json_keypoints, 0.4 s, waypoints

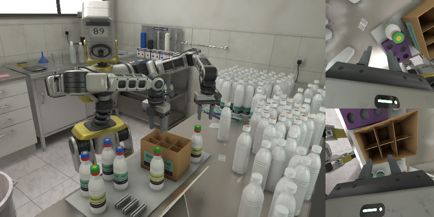R 400 69 214, -2 9 -100, 96 29 1, 44. L 444 319 218, 0 0 -100, -50 -87 0, 44. Base. Camera 1136 -494 687, -72 58 -38, 62 79 3
{"right": {"points": [401.8, 58.8, 333.4, 369.3, 59.8, 213.5, 430.5, 78.1, 214.1]}, "left": {"points": [443.7, 319.4, 338.2, 427.8, 291.8, 218.2, 459.5, 347.1, 218.2]}, "base": [0.0, 0.0, 0.000]}

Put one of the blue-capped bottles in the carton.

{"right": {"points": [401.3, -64.9, 339.0, 379.2, -30.1, 221.9, 442.2, -40.0, 224.4]}, "left": {"points": [444.0, 318.6, 338.3, 428.0, 291.1, 218.3, 459.7, 346.4, 218.4]}}
